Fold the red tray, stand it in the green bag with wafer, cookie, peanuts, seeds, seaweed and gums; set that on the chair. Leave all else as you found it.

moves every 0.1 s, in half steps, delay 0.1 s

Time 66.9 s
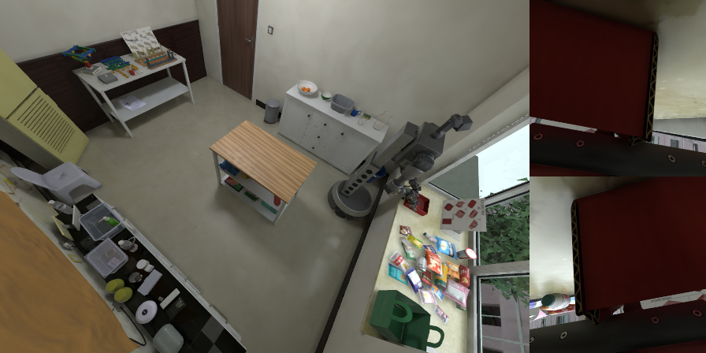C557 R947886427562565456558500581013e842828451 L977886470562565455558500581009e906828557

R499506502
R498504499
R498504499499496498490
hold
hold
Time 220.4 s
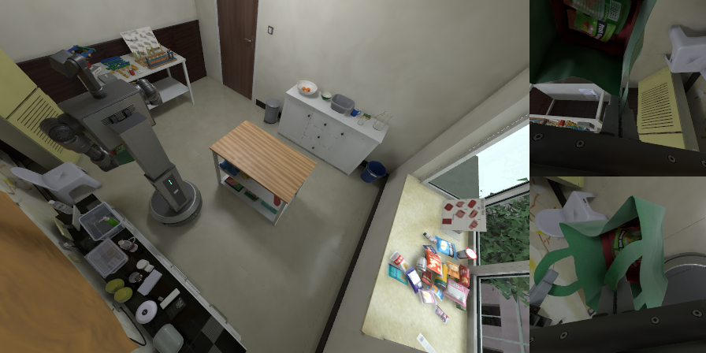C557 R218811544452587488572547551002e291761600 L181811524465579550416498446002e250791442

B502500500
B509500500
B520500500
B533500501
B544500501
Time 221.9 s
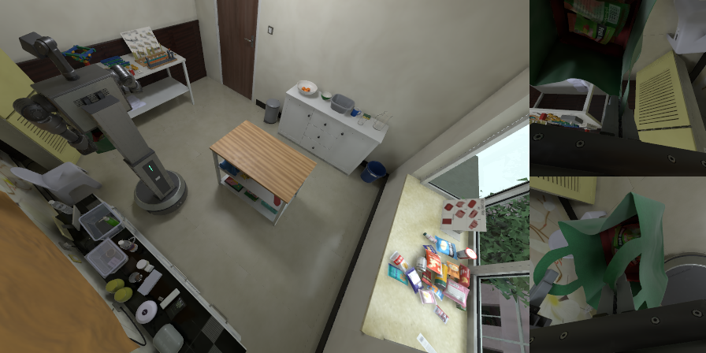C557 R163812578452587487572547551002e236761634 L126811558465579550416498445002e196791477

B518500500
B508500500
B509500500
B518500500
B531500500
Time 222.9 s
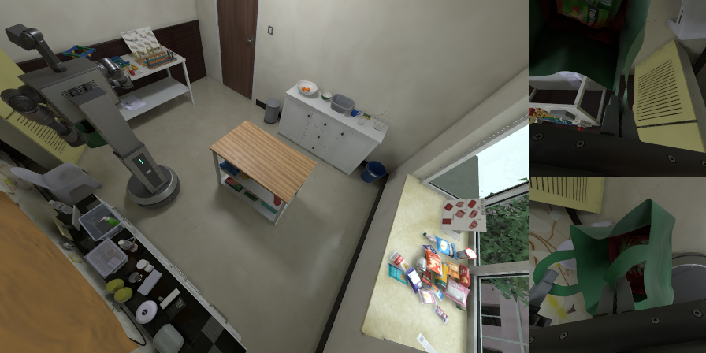C557 R135811595452587487572547551002e208761652 L099811575465579550417498445002e169791494

B567500501
B566500501
B560500502
B554500501
B543500501
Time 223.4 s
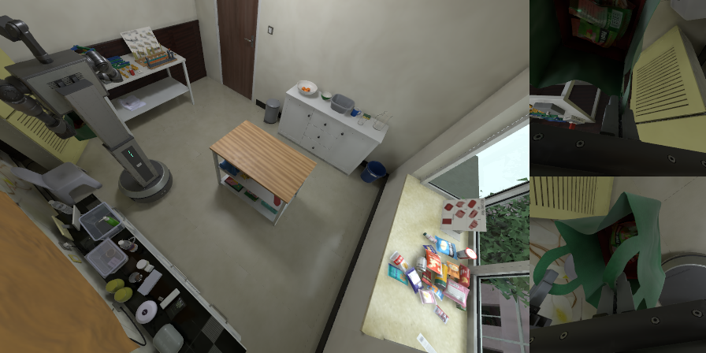C557 R103812615452587487572547552002e174761673 L066811595465579550417498444002e135791515

B533500501
B522500501
B511500500
B505500505
B506500516
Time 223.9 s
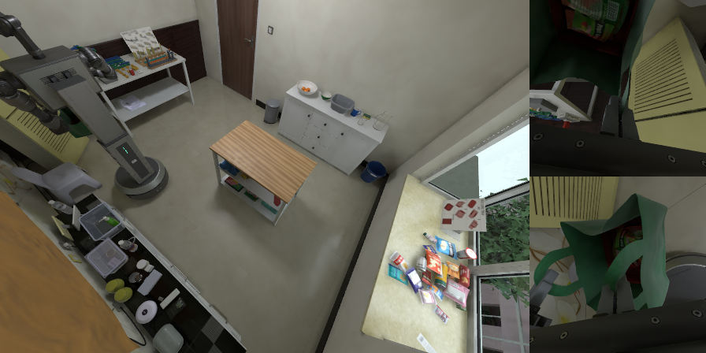C557 R092812621452587487571547552002e165761678 L055811601464579550417498444002e127791520

B511501531
R496502499 L497500497 B516501544
B520501554
R494502498 L494502498 B525502564
B527502571
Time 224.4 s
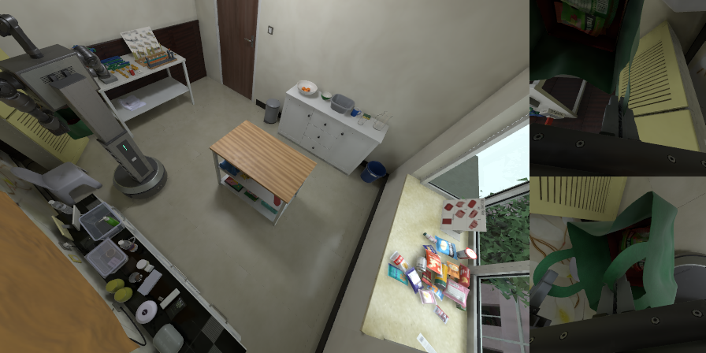C557 R076812612454587480563547562002e135761679 L043811586457579544426498433002e125791516

B529502575
R501498498 B529502576
L501498498 B529502577
B528502575
L502498499500498500500 B526502569
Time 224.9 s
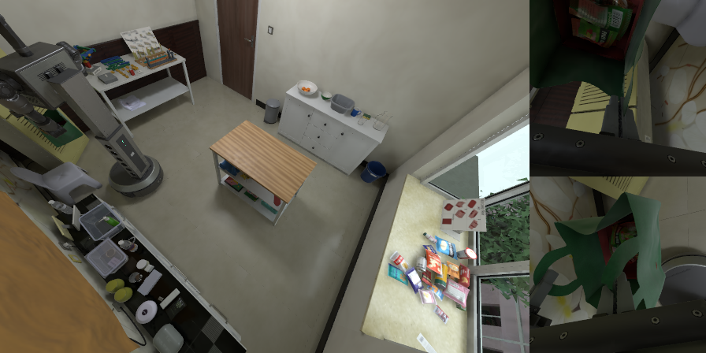C557 R049812588462587468544547577002e087761668 L024811555447579531447498415002e122791510

R502498499 B523502561
B520501550
B515501538
R503498503 L501498502 B510501527
R503498505 B505501515
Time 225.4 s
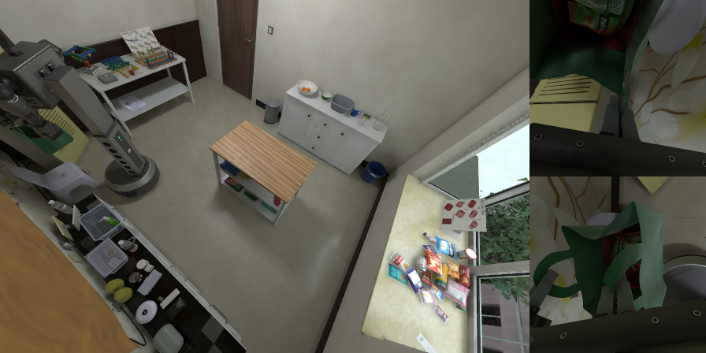C557 R035812568469587462528547584002e059761656 L017811530442579520465498406002e121791505

L503496503
hold
hold
L500500500500502500500
hold
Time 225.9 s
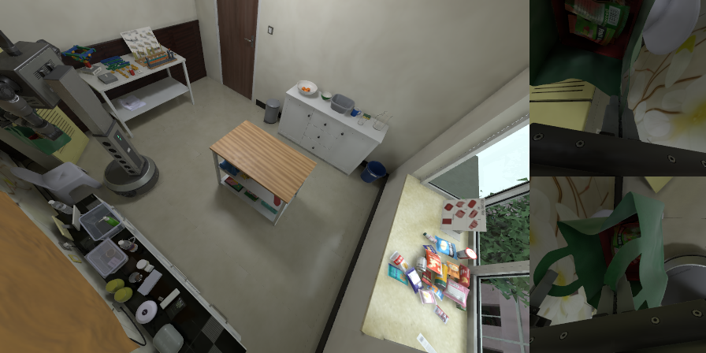C557 R034811567469587461527547584002e059761656 L017810529442579519466497406002e121791505

L500500500
R502498501
hold
hold
hold
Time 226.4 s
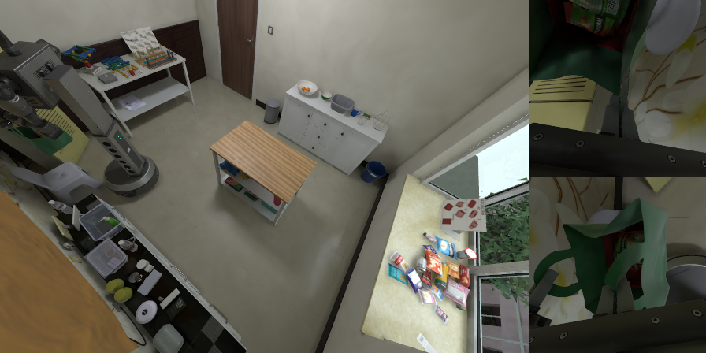C557 R034811567469587461527547584002e059761655 L017811529442579519466498406002e121791505

hold
hold
R502500501
R502506501e500506500 L502504501e500506500
R500514500e500514500 L502514501e501516498
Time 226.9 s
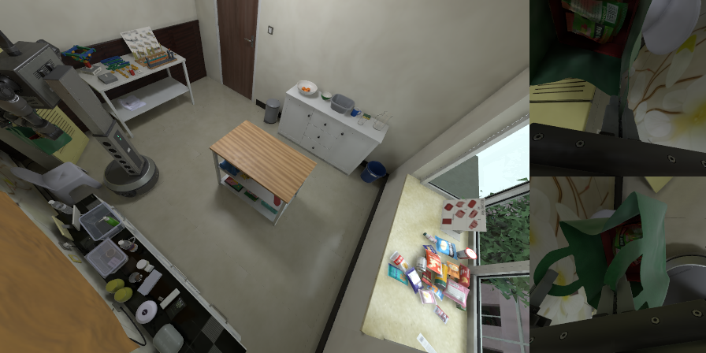C557 R034811567469587461527547584002e059761655 L016811529442579519466498406002e121791505

R500522500e498524499 L500524500e499526498
R500530500e498532499 L501530498e499534498
R500538500e498540499 L501538498e500540500
R500546500e502546501 L500546500e501544502
R500554500e508550502 L500554500e505544505
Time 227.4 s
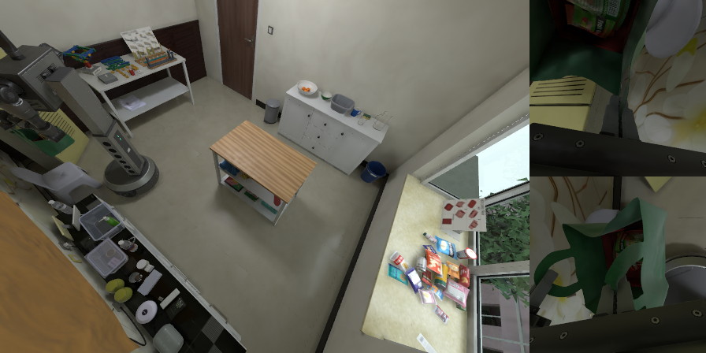C557 R034820567469587461527547584002e059770656 L017819529442579519466498406002e121800505

R500552500e508548502 L500550500e505542505
R502544501e504544501 L502542501e501542502
R502542501e502544501 L502542501e500542500
R502542501e498542499 L500542500e499544498
R500542500e498542499 L501542498e499544498
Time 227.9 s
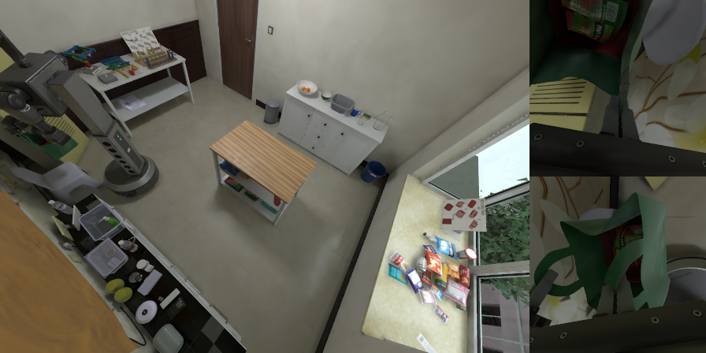C557 R034831567469587461527547584002e060780656 L017830529442579519466498406002e122809506

R501542498e498542499 L501540498e500544500
R501544498e500544500 L500544500e501544502
R500542500e500544500 L500542500e500544500
R500540500e498542499 L500540500e499544498
R500540500e500542500 L500540500e501542498
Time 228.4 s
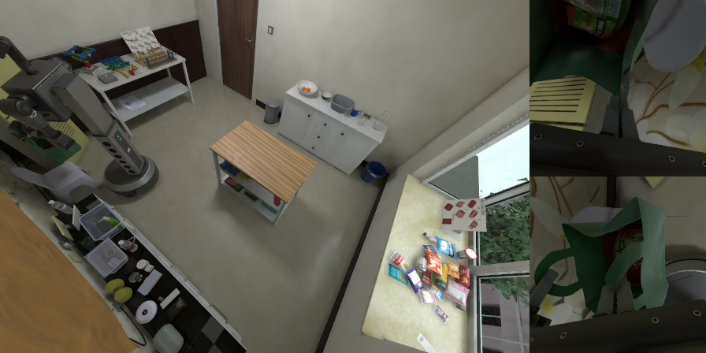C557 R034844567469587461527547584002e060794656 L016843529442579519466498406002e122822506

R500540500e500542500 L502542501e500542500
R502540501e498542499 L502542499e501544498
R502542501e498542499 L500540500e500544500
R500544500e500544500 L500542500e500544500
R500542500e500542500 L500542500e500544500
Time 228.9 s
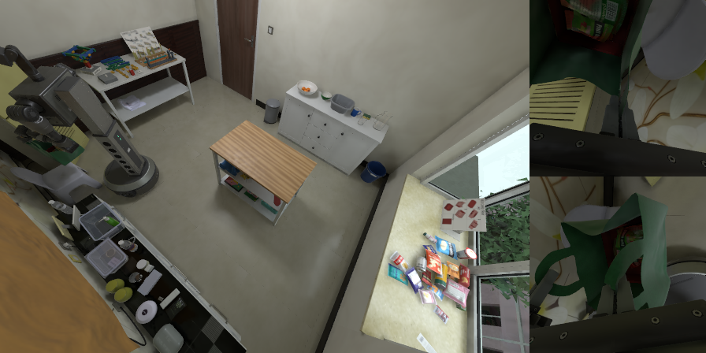C557 R034855567469587461527547584002e060805656 L016854529442579519466498406002e122834506

R500542500e500544500 L502542501e501544498
R500542500e500544500 L500542500e500544500
R500542500e500544500 L500542500e500544500
R500542500e500542500 L501542498e500542500
R502542501e498542499 L502540499e501542498
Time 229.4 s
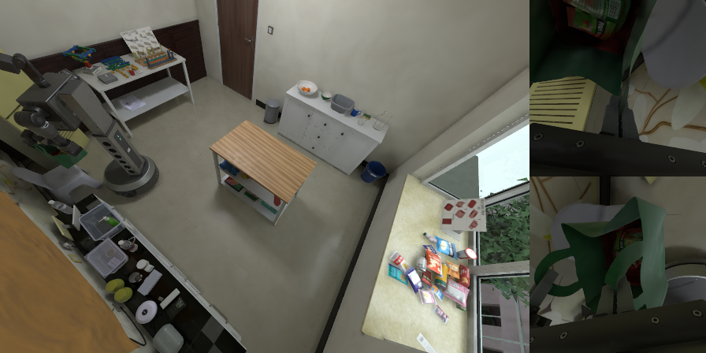C557 R034865567469587461527547584002e060814656 L016864529442579519466498406002e122843506

R502540501e498542499 L502540501e499544498
R500540500e498542499 L500542500e499544498
R500542500e500542500 L500544500e500544500
R500542500e500542500 L500542500e499542502
R502538501e496540499 L502536501e499542498
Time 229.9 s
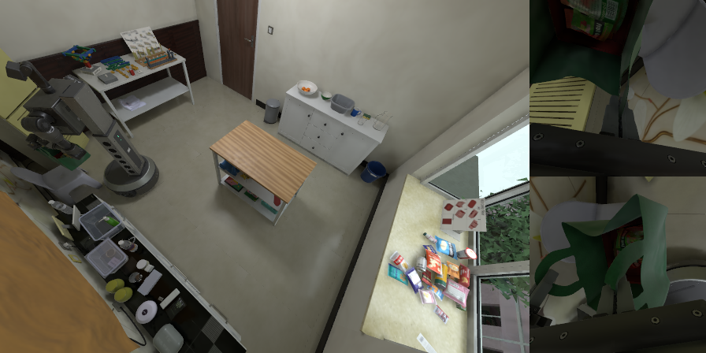C557 R034878567469587461527547584002e060828656 L017877529442579519466498406002e122856506

R500530500e490536497 L500528500e494542492
R500522500e490526497 L500520500e494534492
R500514500e494516498 L500514500e497520497
hold
hold
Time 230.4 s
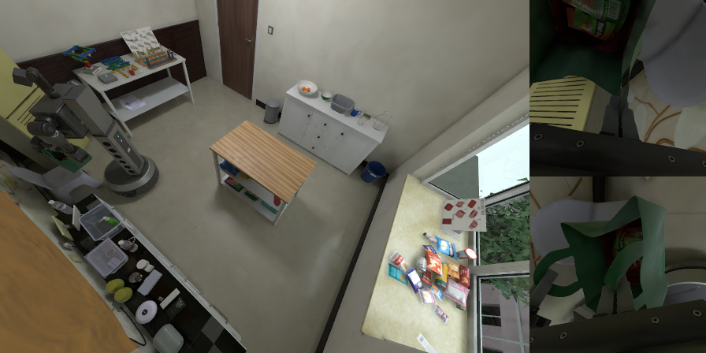C557 R034884567469587461527547584002e058833655 L016883529442579519466498406002e121863505

hold
hold
hold
hold
hold
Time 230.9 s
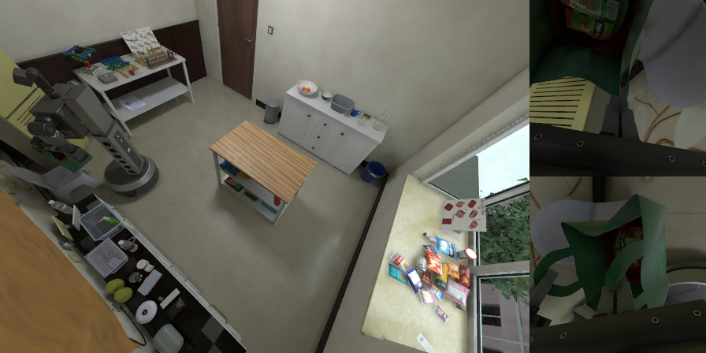C557 R034884567469587461527547584002e058833655 L016883529442579519466498406002e121863505

hold
hold
hold
hold
hold
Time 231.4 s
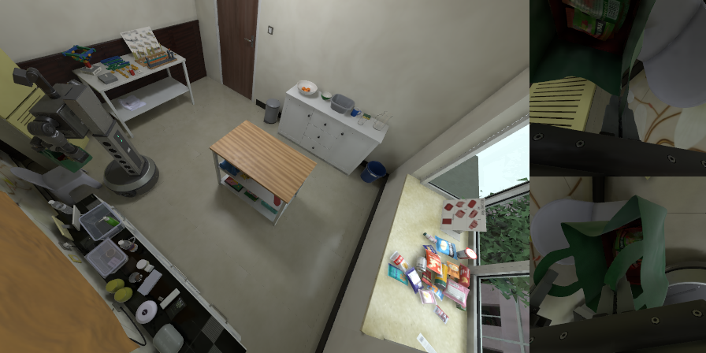C557 R034884567469587461527547584002e059833655 L017883529442579519466498406002e121863505

hold
hold
hold
hold
hold
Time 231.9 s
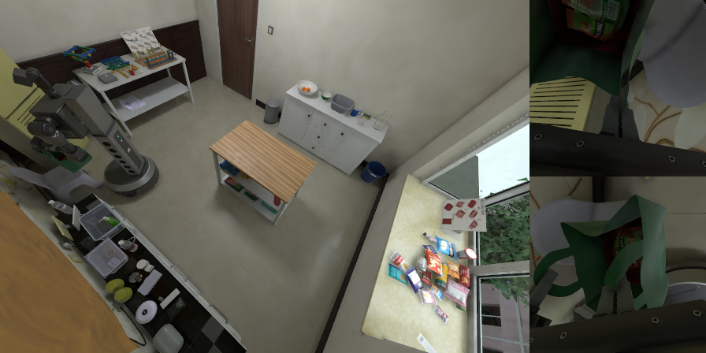C557 R034884567469587461527547584002e059833655 L017883529442579519466498406002e121863505

hold
hold
hold
R495502495500502500500 L493502494498502499500
R491504489499504498500 L483504487496502501500
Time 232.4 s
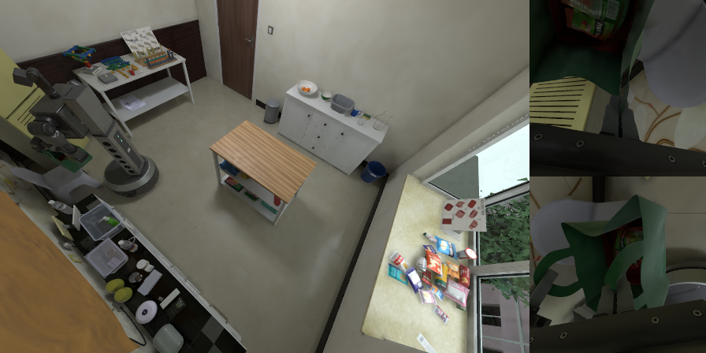C557 R034884567469587461527547584002e058834655 L016883529442579519466497406002e121863506

R481508480497506497500 L468508479494504500500
R473510472497508497500 L457510469490506499500
R468512466495508495500 L449512465488508499500
R466512464495508495500 L445514460487508501500
R468512464495510495500 L447514460487508501500
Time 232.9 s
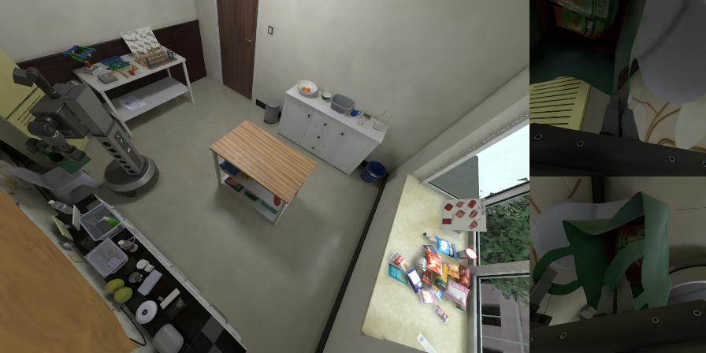C557 R028887560470587460534549580002e057835649 L006886522444581516460490409002e111862506

R468512466495510495500 L448514463488508499500
R468512464495510495500 L446514462488508499500
R467512462495510495500 L446514464488508499500
R467512462497510495500 L446512464488508499500
R467512462497510495500 L449512465488508499500
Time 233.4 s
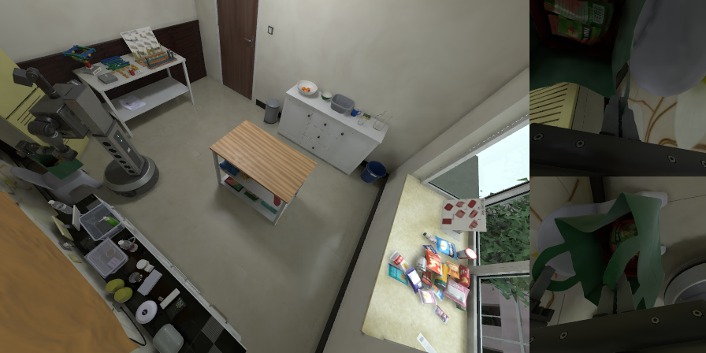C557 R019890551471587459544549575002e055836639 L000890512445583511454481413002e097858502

R466512459495510496500 L449512467488508499500
R465512461495510496500 L449514467488506499500
R463512463497508497500 L451514466490506497500
R463514463499504498500 L455516467492504498500
R465524468499502498500 L461524468494500498500
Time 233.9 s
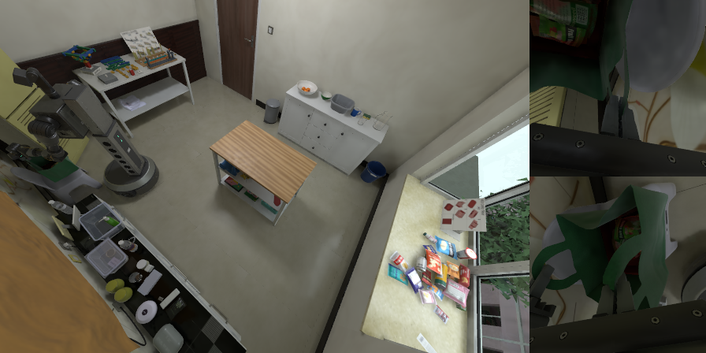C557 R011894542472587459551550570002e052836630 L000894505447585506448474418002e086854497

R471534476 L471536476495498496500
R481544486 L483544485
R491548493499500502500 L493546494497500497500
R500538500 L501538498
R502526501 L502526501
